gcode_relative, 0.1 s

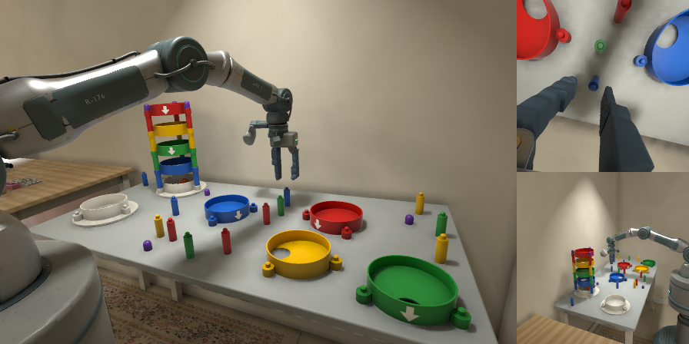R 764 -170 110, -1 0 -100, 0 100 0, 42. Base. Camera -95 -518 397, 86 43 -28, 43 -90 -6

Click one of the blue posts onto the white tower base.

G4 P0
